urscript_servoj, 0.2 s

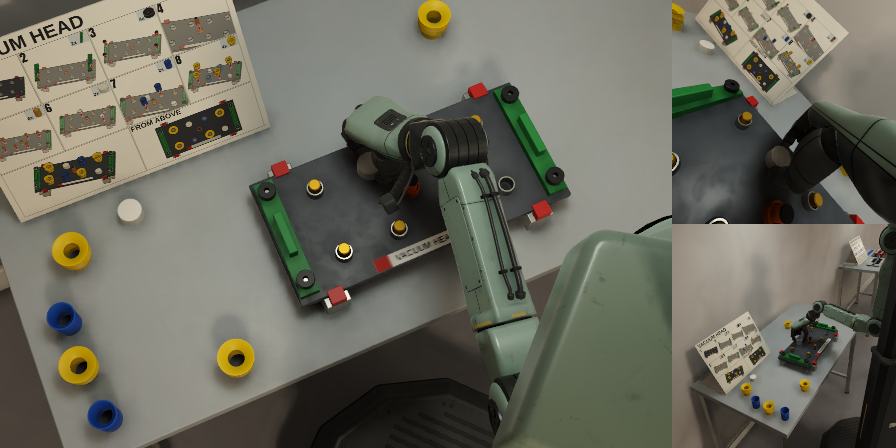R joints -38 -4 101 17 -65 -30, 390 339 919, 0 0 -100, 42 91 0, 18, tips 22 30 148, 22 79 150, 8 54 76, -14 52 67. Torso joints 837. Base. Camera -149 164 2245, 30 13 -94, 41 -91 1
servoj([-0.6714, -0.0668, 1.7656, 0.3033, -1.1300, -0.5197])
rq_move(216)
set_thumb([0.022, 0.030, 0.148])
set_index([0.022, 0.079, 0.150])
set_middle([0.008, 0.054, 0.076])
set_ring([-0.014, 0.052, 0.067])
set_torso([0.837])
set_base([0.000, 0.000, 0.0000])

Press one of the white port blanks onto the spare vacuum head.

servoj([-0.6716, -0.0667, 1.7379, 0.3071, -1.1021, -0.5286])
rq_move(250)
set_thumb([0.025, 0.057, 0.140])
set_index([0.025, 0.052, 0.141])
set_middle([0.008, 0.053, 0.076])
set_base([0.000, 0.000, -0.0002])
